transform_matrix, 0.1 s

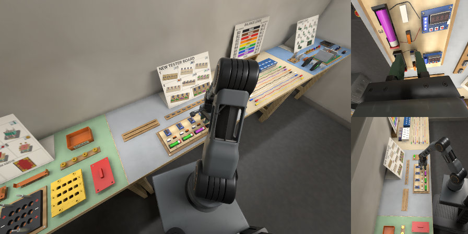R 420 -198 69, 0 0 -100, 98 21 0, 28. Base. Head -19 53. Camera 10 142 746, 57 -20 -80, -32 -95 0
matrix: -0.209 0.978 0.001 0.420 0.978 0.209 0.003 -0.198 0.002 0.001 -1.000 0.069; gripper: 0.028
base: 0.000 0.000 0.000
head: -0.329 0.921

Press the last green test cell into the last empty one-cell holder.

matrix: -0.209 0.978 0.003 0.452 0.978 0.209 0.000 -0.238 0.000 0.003 -1.000 0.069; gripper: 0.030
